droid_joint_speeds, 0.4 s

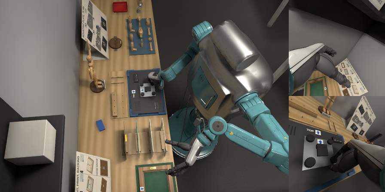R joints -17 19 -19 121 -26 -92 83, 286 -288 53, -2 2 -100, 51 -86 -3, 18, tips 16 24 125, 15 70 125, 7 43 74. L joints -16 120 45 125 64 -72 156, 510 310 608, 79 -37 -49, -37 -92 11, 96, tips 15 12 123, 21 -106 124, 4 -106 125. Torso joints 393. Base. Camera 705 472 1591, -19 -40 -90, -92 38 3

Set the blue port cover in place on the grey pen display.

[-0.09, 0.34, -0.08, 0.09, 0.22, 0.36, -0.25, 0.82, 0.000, 0.000, 0.000, 0.000, 0.000, 0.000, 0.000, 0.000, 0.000, 0.00, 0.00, 0.00, 0.00, 0.00, 0.00, 0.00, 0.00, 0.000, 0.000, 0.000, 0.000, 0.000, 0.000, 0.000, 0.000, 0.000, 0.000, 0.000, 0.000, 0.000]
